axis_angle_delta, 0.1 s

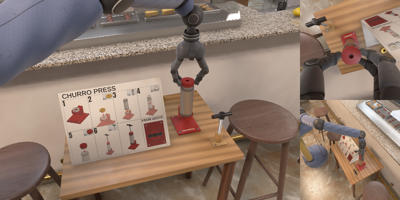R 403 -1095 252, 1 1 -100, 48 88 1, 47, tips 0 -35 176, 15 36 178, -15 35 178. Base. Camera -351 -673 758, 78 -25 -57, -34 -94 -5

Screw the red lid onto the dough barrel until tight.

position: 0.0 0.0 0.2; rotation: 0.00 0.02 -1.00 26.5; gripper: 3.3; thumb: 0.0 1.1 -0.3; index: 0.0 -1.1 -0.2; middle: 0.0 -0.9 -0.2
base: 0.0 0.0 0.0
